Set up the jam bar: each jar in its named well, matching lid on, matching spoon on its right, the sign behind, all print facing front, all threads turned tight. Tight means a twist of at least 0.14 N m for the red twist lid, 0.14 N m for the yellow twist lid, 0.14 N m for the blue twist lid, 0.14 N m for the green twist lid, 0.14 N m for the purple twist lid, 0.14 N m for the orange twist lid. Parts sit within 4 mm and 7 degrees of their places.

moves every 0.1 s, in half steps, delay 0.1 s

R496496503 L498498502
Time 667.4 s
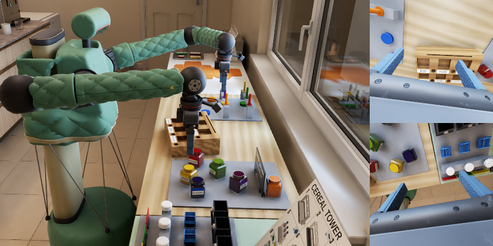C525 R505637516500600500498500400110e378588502 L547644682500600500498500400110e508607801

B500498499
B499493498
B498486496
B497479494
B496472492
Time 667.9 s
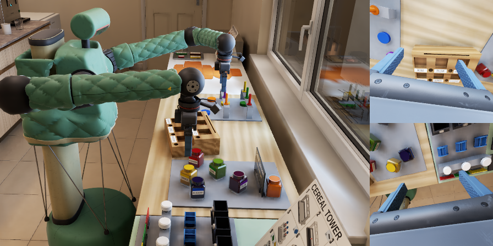C525 R502637511500600500497500400110e376589499 L546645676500600500497500400110e509607796

B496465491
R496498501 B495461490
B494457488
L497496505 B494454487
B494450486
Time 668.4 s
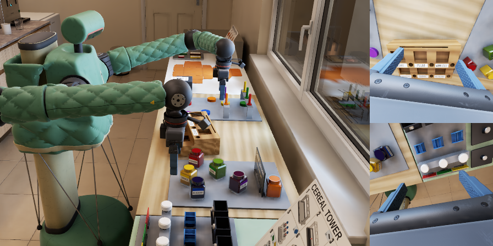C525 R492637484500600500493500400110e366589479 L542645648500600500493500400110e509607772

B493450486
B493449485
B493449485
B494452486
B494456487
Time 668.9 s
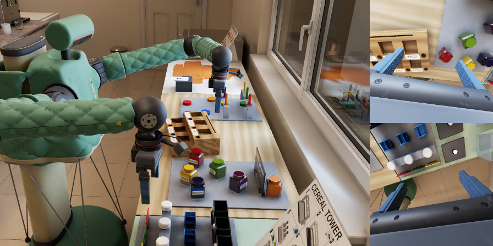C525 R476637450500600500488500401110e350589452 L535644611500600500488500401110e509607737

B494458488
B495463490
B496469491
B497476493
B498483495
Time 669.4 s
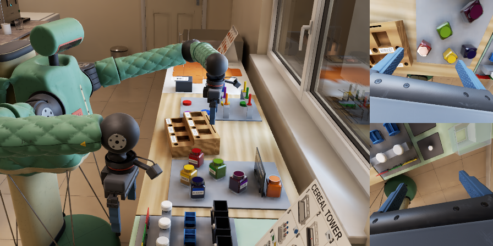C525 R463637426500600500484500401110e337588432 L528644584500600500484500401110e507607710

B499490497
hold
hold
hold
E512500
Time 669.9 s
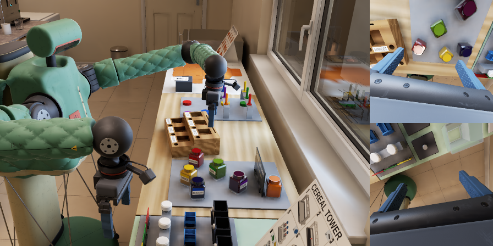C525 R461637423500600500483500401110e334588428 L528644580500600500483500401110e507607704

E539500
E572500
E596500
E603500
E588500
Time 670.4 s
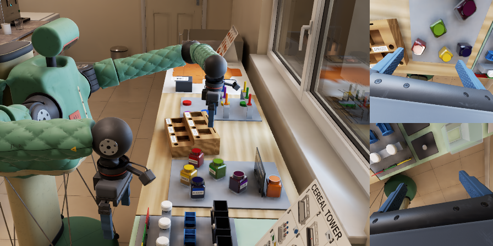C525 R461637422500600500483500401110e334589428 L527644580500600500483500401110e507607704

E556500
hold
hold
hold
hold
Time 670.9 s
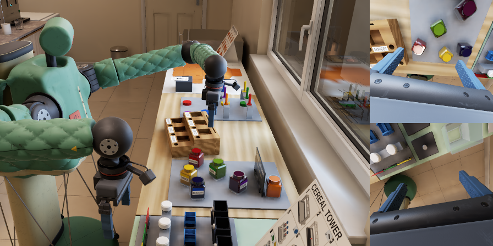C525 R461637422500600500483500401110e334589428 L527644580500600500483500401110e507607704

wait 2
L492496515
L484496531
L474494560
L464494582500498500500
L454492600500494500500e471506588
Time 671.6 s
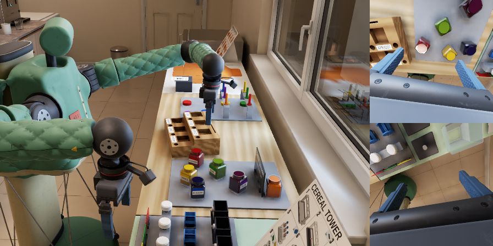C525 R461637422500600500483500401110e334589428 L524644587500600500483500401110e505607711

L447492611500492500500e462506598
L447490613500492500500e456506599
L446492615500492500500e450508599
L449492613500490500500e446514596
L449490613501490502500e440514597
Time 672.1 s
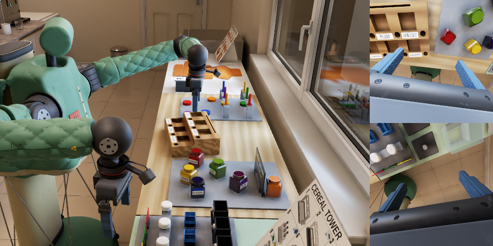C525 R461637423500600500483500401110e334589427 L511643616501600500490500401110e493609739

L449492611501492502500e435512594
L452492606500494500500e432514587
L458492593
L464494574
L476496550
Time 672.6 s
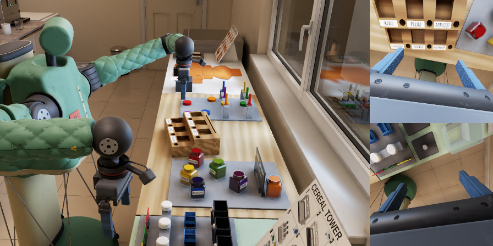C525 R461637423500600500483500401110e334589427 L498641644501600499496499400110e474612765

L487498530
L494498515
hold
hold
hold
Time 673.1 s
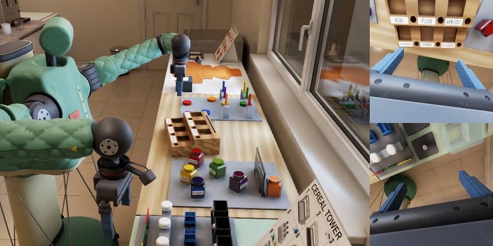C525 R461637422500600500483500401110e334589427 L495641651501600500496500400110e468614771

hold
hold
L495496503
hold
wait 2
L503502488
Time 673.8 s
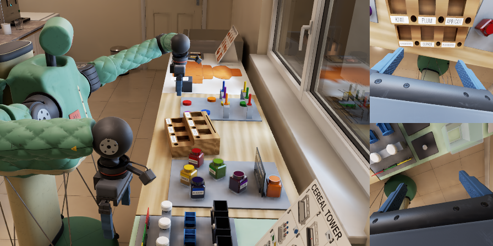C525 R461637422500600500483500401110e334589427 L494641652500600500496500400110e468614772

L508506473500496502466
L516514450500486502500
L523522429500472500500e558488438
L525526420500454498500
L525524422500440498500
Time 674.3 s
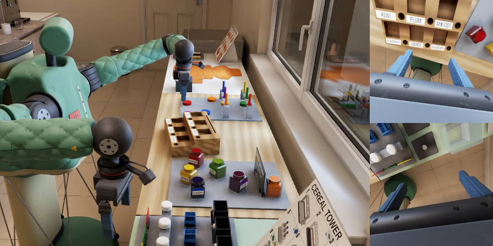C525 R461637422500600500483500401110e334589427 L499645638500600500512500401076e477612762

L525524422498434500500
L525526420498432500500
L525528420498434500500e549488421
L527532420500436500500
L527540420500440498500
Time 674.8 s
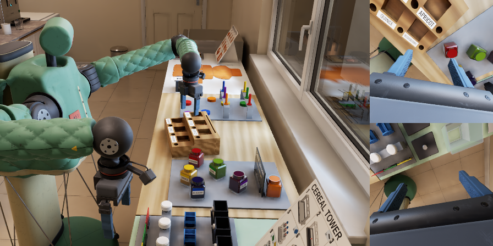C525 R461637423500600500483500401110e334589427 L506653616499600500568501427076e491609743

L525552422499448498500
L523570427499466498500
L521582439498486500500e537536433
L512584460e528542453
L505572481e517538471
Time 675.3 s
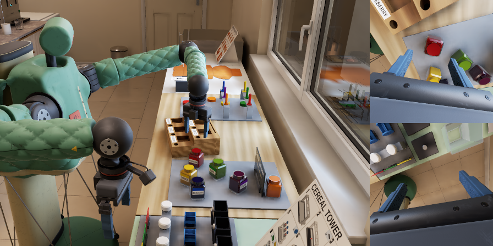C525 R461637422500600500483500401110e334589427 L513672596499600501588501453076e502612723

L499550496
L498530501
L500512502
L500502502
hold
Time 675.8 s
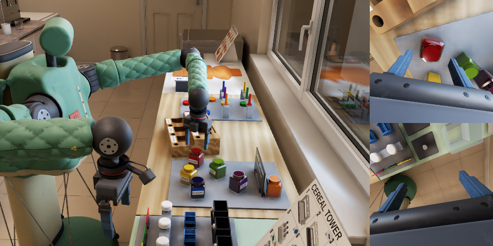C525 R461637422500600500483500401110e334589428 L514682594500600500588500453076e504618720

hold
L497510503
L497526503
L497546503
L498554501
L498546501
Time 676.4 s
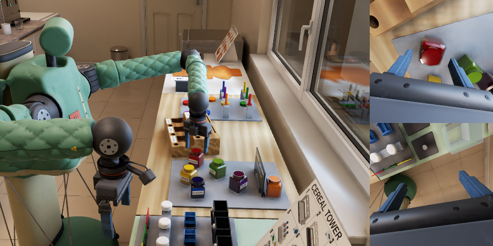C525 R461637422500600500483500401110e334589428 L513688594500600500588500452076e504622720

L500528502499502498468
L498512501
L498500501500500500500
hold
hold
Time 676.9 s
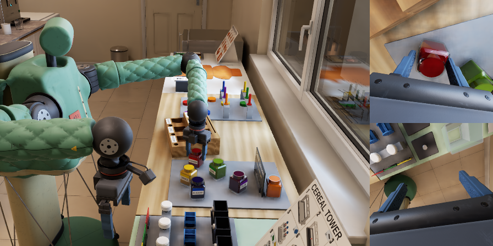C525 R461637422500600500483500401110e334589428 L513695594500600500588500452055e505626720

hold
L500496502
L500484502
L499464504e501482496
L497432505e498466500
L495406513e493456504
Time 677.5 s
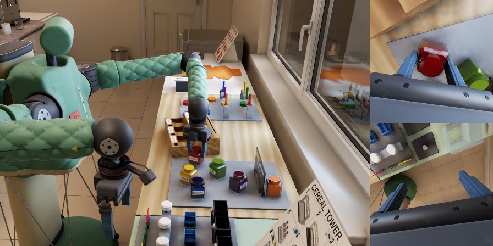C525 R461637422500600500483500401110e334588427 L514691594500600500588500452055e504624720

L488404540500502500500e482462535
L481414572500508500500e469468561
L475434597500518500500e457480584
L472458610500530500500e449494595
L471478612500538500500
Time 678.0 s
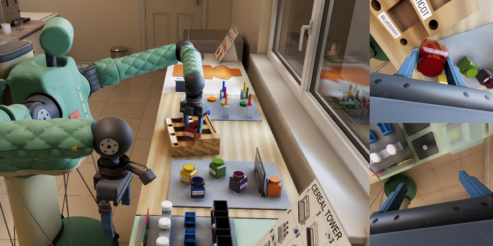C525 R461637423500600500483500401110e334589428 L509670611500600500582499443055e497614734

L471486612500544500500
L472494609502546500500
L472500610502546500500e429518590
L471502612502546500500
L469502614500546500500
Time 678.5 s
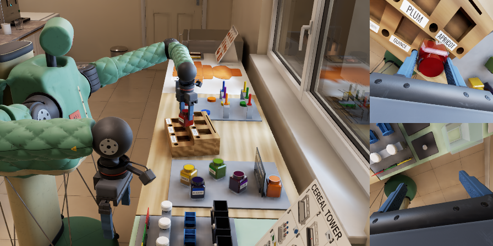C525 R461637422500600500483500401110e334589427 L501668641501600500552500415055e478618762

L469504614500546502500
L471506614501542502500
L472512610502530500500e401524573
L473522607500520500500e396522566
L478534583
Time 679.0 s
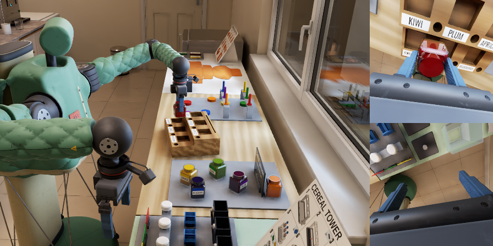C525 R461637423500600500483500401110e334589427 L494671671500600500519500402055e451625786

L486544552
L494542525
L498526508
L498510500
hold
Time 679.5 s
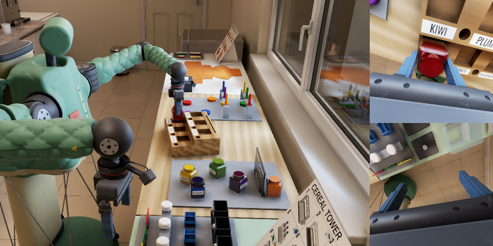C525 R461637422500600500483500401110e335589427 L491681681500600500517500401055e436630794

L498496501
hold
hold
L500498500500502500500
L500502500500504500500
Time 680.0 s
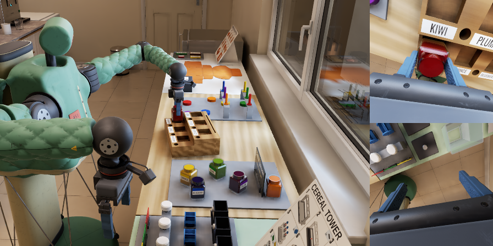C525 R461637423500600500483500401110e334589427 L491681681500600500517500401055e436630794

L500504502
L498506501
L498508501
L498508501
L498508501
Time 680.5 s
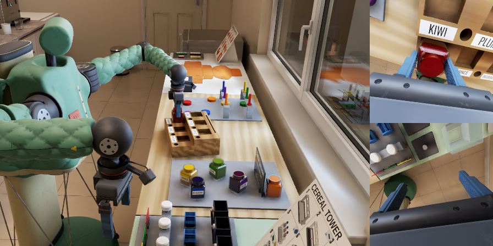C525 R461637423500600500483500401110e334589427 L491684681500600500515500401055e437631794

L500506502
L500506502
L498508501
L498508501
L500506502
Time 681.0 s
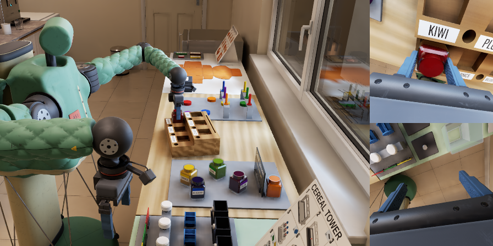C525 R461637423500600500483500401110e334589427 L491687681500600500515500401055e437632794

L500506502
hold
hold
L500496502
hold
hold
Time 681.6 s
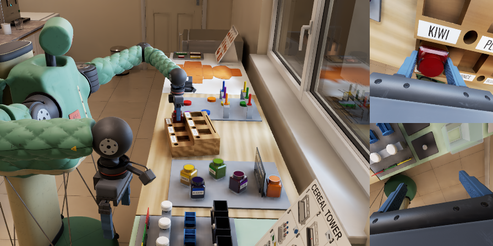C525 R461637422500600500483500401110e335589427 L491688681500600500515500401055e437632794

hold
L498498501500500498514
hold
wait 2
L500498502
L500486502
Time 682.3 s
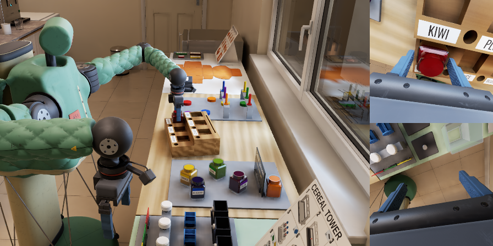C525 R461637422500600500483500401110e334589427 L491688681500600500515500401069e437632794

L498472500
L503452486
L511438470
L525442438500498500500
R498498501 L536456408500494500506e611468432
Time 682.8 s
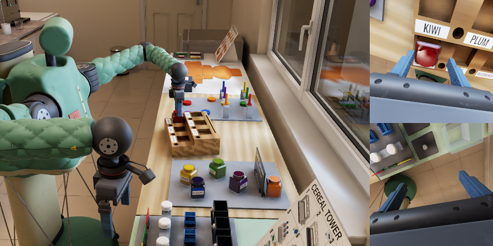C525 R461637423500600500483500401110e334589427 L493679677500600500515500401069e441630792

L545474389500490500500
L545486387500486500500
L542496391498484500500
L542498391498484500500e599486402
L543500389498482500500e595484395
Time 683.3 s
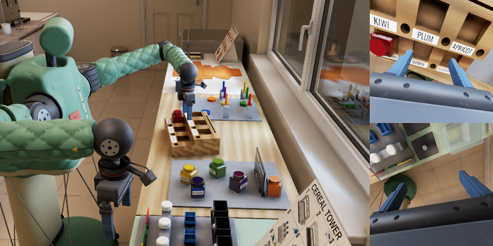C525 R461637422500600500483500401110e334589427 L505672649500600500526500403075e471623770

L545502389498482500500e587492391
L545504387498482500500e580492389
L544502391500482498500e571492391
L544500391500482498500
L545500389499484498500
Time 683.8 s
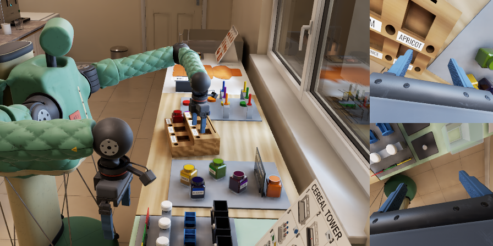C525 R461638422500600500483500401110e334589427 L517674617499600501542501409075e494620741

L545504389498484500500
L545502389498486500500e547498380
L544504391499490498500
L542508401499494498500
L533520423
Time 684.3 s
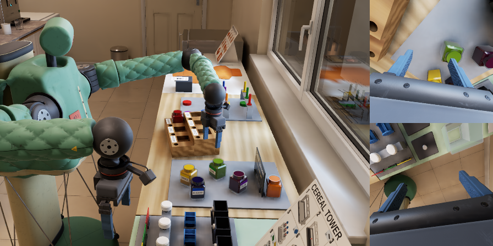C525 R461637422500600500483500401110e334589428 L530675586499600500554501416075e507619710

L522530450
L511532478
L501522496
L499510504
L499502504
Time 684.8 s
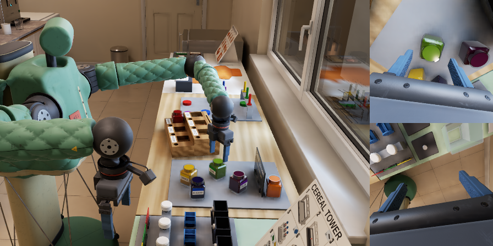C525 R461637423500600500483500401110e334589428 L535682573500600500555500416075e511623698

L500498502
hold
hold
hold
L499496504
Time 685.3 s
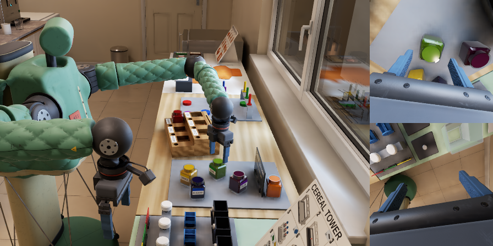C525 R461637422500600500483500401110e334589428 L535683573500600500554500416075e511624697

L499496506
hold
hold
hold
L498510500500498500500e503506488
L499524498e504510482
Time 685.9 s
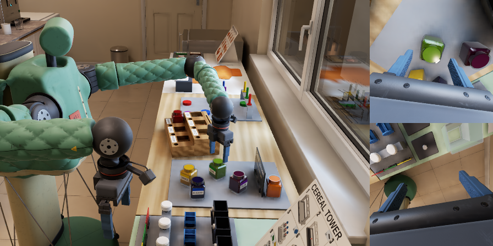C525 R461637422500600500483500401110e334589428 L535683574500600500554500416075e511624698

L498542500500498500500
L498552501
L497544503
L500526502500500500468
L498510501
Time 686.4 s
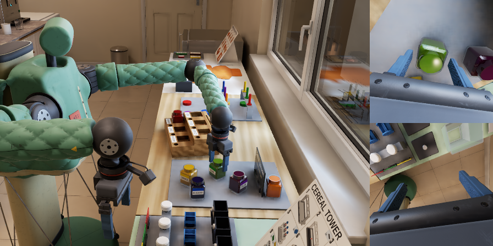C525 R461637422500600500483500401110e334589428 L535694573500600500556500417075e511628697

hold
hold
hold
hold
L499496504
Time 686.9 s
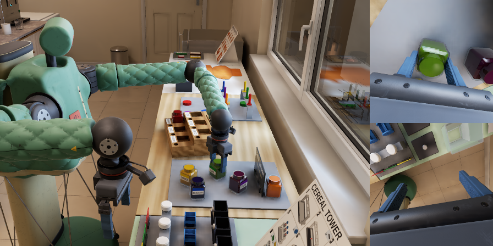C525 R461637422500600500483500401110e334589428 L535695573500600500556500417055e511629697

L499484504
L499466506
L495438521e496470509
L490418543
L485416572498504500500
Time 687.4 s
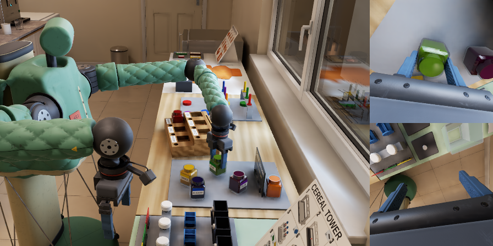C525 R461637422500600500483500401110e334589428 L535689575500600500556500417055e510626699

L483426599500506500500
L481444613500510500500e470482594
L480454619500514500500e462482600
L478464620500516500500
L477472622502518500500
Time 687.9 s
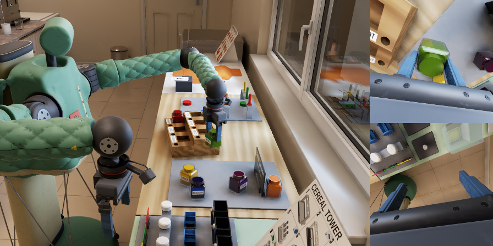C525 R461637423500600500483500401110e334589428 L530672600500600499549499413055e502618724

L478476620502518500500
L479478624500518502500e440502599
L477480622500518502500
L477482622502518500500
L478482626502518500500
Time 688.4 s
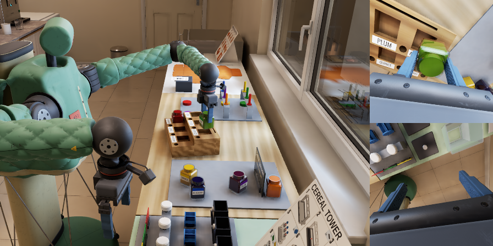C525 R461637423500600500483500401110e334589427 L525666633500600499534499406055e485619753

L479482624500518500500e420510588
L479486624500516500500e417512581
L479490624500514500500e414518576
L478502620500510500500e411522573
L480512610502506500500e417520563
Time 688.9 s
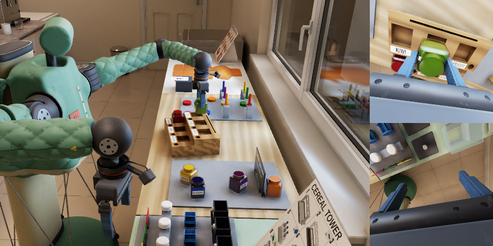C525 R461637423500600500483500401110e334589427 L519663666500600499519499402055e461622778

L485530581
L492544550
L497540520
L499526506
L498510501
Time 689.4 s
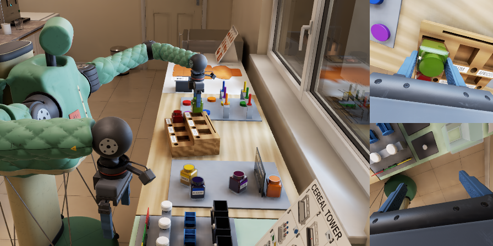C525 R461637423500600500483500401110e334589427 L516672685500600500516500401055e446628789

hold
hold
L498496501
hold
hold
L500496500
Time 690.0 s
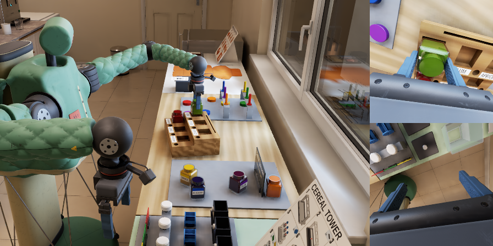C525 R461637423500600500483500401110e334589427 L516674685500600500517500401055e446628789

L498498500
hold
hold
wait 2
L500500502
L499502504
